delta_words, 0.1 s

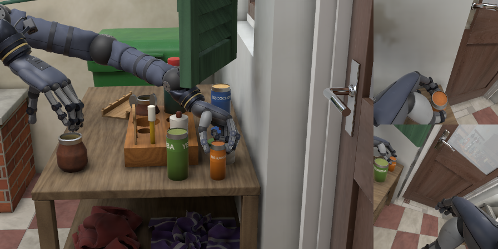R -268 348 975, 0 100 0, 96 0 -28, 87, tips 16 -4 125, 21 97 125, 4 98 125, -12 98 121, -28 98 106. L 74 511 1204, 1 75 -67, -100 0 -2, 37, tips 15 -18 125, 23 -69 126, 6 -70 125, -10 -40 66, -22 -39 60. Base. Camera 1321, -1 35 94, 100 1 0

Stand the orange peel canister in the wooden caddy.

R right 0 tipaway 0 open 1t500500500m500501500r500500500l500501500 L right 0 close 16t501488498i500504499m500506499r500500499l500500499 B500500500
